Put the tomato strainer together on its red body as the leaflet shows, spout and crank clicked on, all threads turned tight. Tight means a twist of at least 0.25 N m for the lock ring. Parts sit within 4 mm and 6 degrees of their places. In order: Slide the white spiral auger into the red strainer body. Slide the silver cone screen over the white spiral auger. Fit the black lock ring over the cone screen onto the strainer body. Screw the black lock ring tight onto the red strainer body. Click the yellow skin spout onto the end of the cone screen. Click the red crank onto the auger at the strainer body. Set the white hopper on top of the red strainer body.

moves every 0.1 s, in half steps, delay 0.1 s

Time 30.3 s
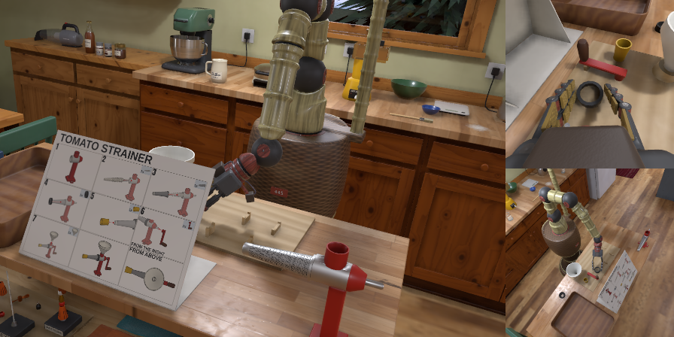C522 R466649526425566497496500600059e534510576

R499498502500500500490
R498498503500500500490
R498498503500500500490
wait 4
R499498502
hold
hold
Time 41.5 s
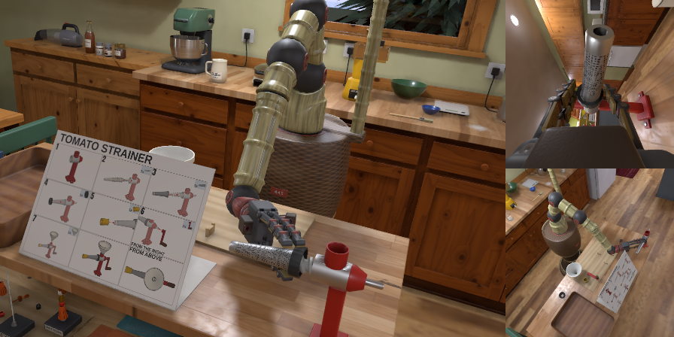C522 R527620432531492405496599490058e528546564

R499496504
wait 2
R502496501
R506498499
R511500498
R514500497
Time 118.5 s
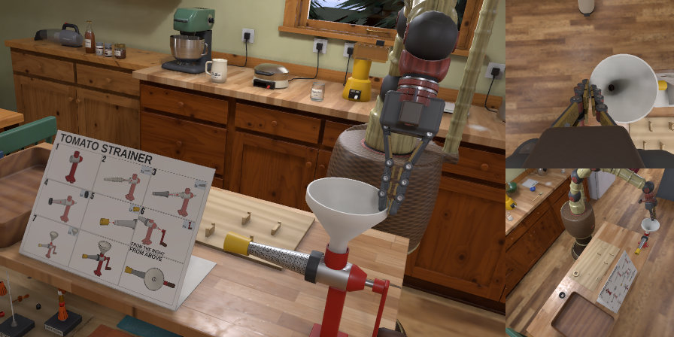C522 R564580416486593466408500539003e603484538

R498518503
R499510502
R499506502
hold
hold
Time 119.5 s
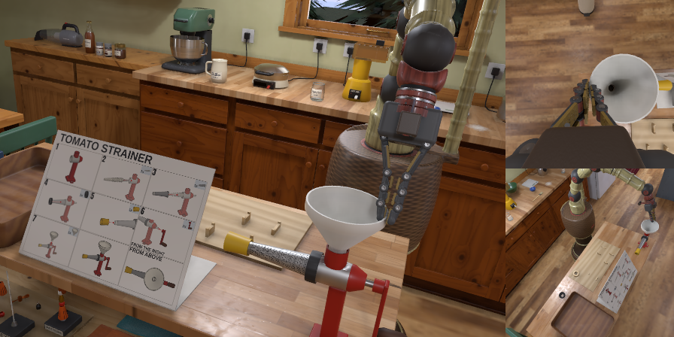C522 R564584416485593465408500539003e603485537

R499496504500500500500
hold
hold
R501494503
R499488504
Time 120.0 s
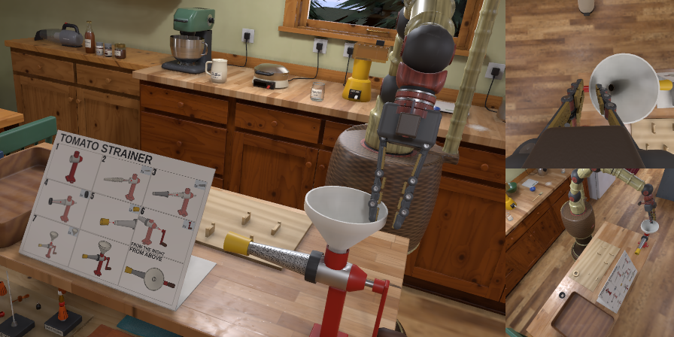C522 R564584417485593465408500539026e603485537

R502476511
R506454523
R512436535500500500534
R517424550
R520424560
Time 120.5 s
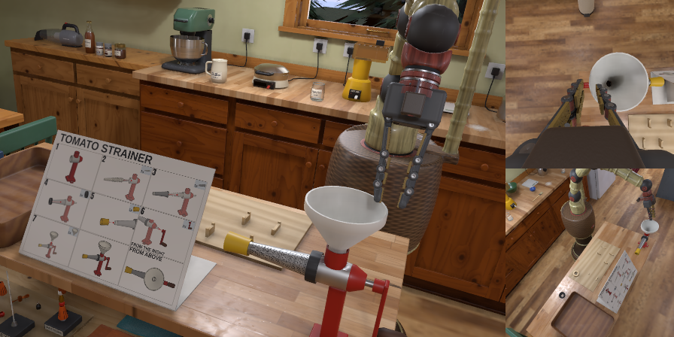C522 R565575421485593465408500539026e605481542

R519434564
R519450561
R515468546
R509480530
R502492516
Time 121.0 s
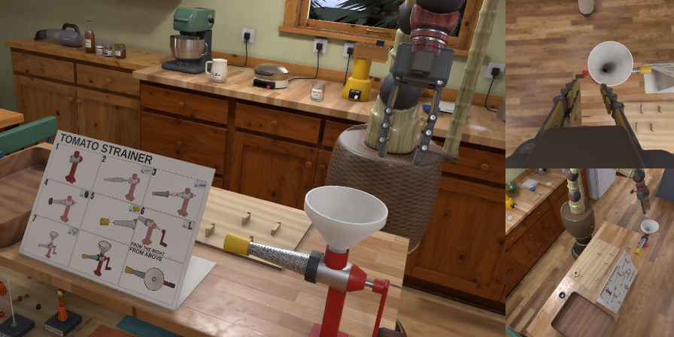C522 R570561435485592465408500539050e609471557

R498496506
hold
hold
hold
hold
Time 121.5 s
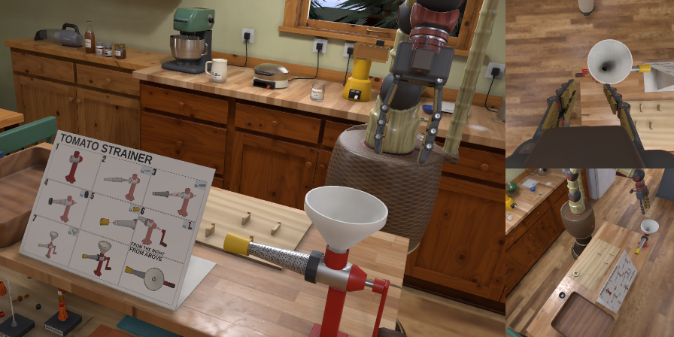C522 R570561436485593466408500539060e610471558

R497496505
R495496507
hold
hold
R498496503
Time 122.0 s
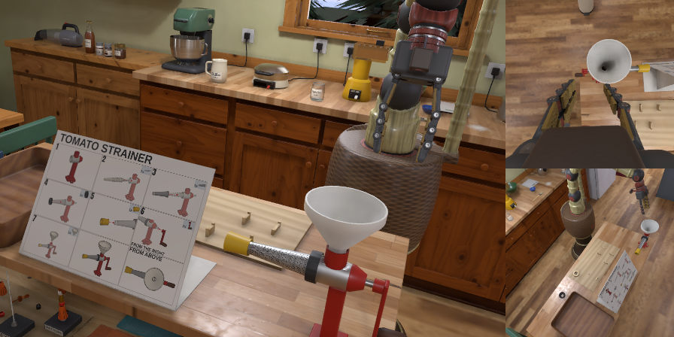C522 R570561436485593466408500539060e610471559

hold
hold
hold
hold
hold
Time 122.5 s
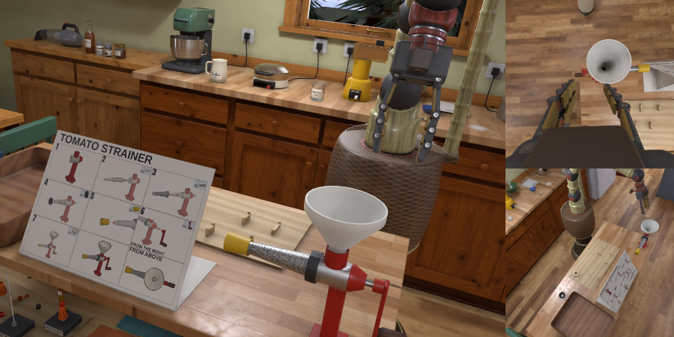C522 R570561436485593466408500539060e610471559

hold
hold
hold
hold
hold
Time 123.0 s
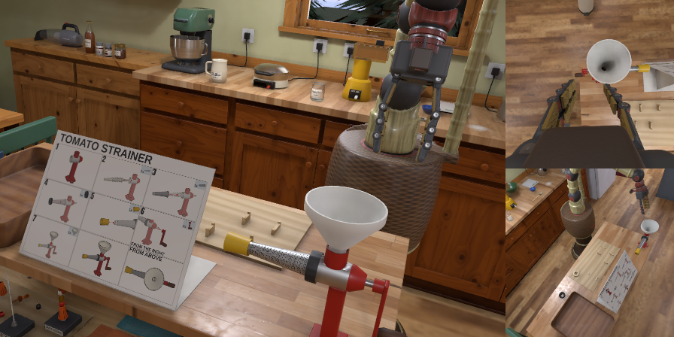C522 R570561436485593466408500539060e610471559

done
